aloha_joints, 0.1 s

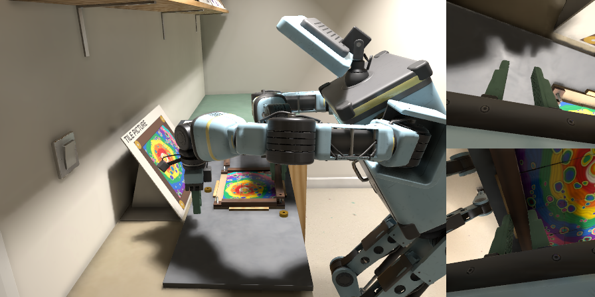R joints 116 13 -84 117 89 -96 13, 358 8 64, 0 1 -100, 100 1 0, 23. L joints 134 35 -110 82 -76 81 50, 592 229 73, 0 0 -100, 11 -99 0, 34. Torso joints 376. Base. Camera 410 1130 558, 11 -94 -33, -99 -9 -5
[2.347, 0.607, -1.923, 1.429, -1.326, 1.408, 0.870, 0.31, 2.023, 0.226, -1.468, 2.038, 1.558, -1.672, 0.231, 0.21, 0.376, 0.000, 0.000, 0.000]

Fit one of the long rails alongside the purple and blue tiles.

[2.347, 0.607, -1.923, 1.429, -1.326, 1.407, 0.870, 0.31, 2.017, 0.225, -1.476, 2.042, 1.548, -1.669, 0.237, 0.00, 0.376, 0.000, 0.000, 0.000]
